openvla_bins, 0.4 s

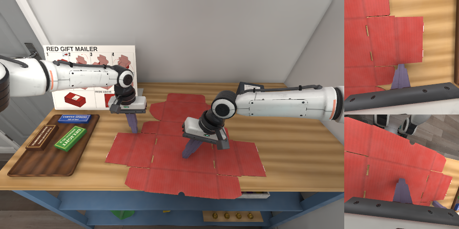R 51 148 570, -34 68 65, -94 -25 -24, 0. L -162 66 662, 0 72 69, -100 0 0, 0. Base. Head 0 44. Camera 1370, 0 -72 -69

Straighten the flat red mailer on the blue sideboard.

128 128 128 128 128 128 0 132 124 132 128 139 139 1 128 128 128 128 128
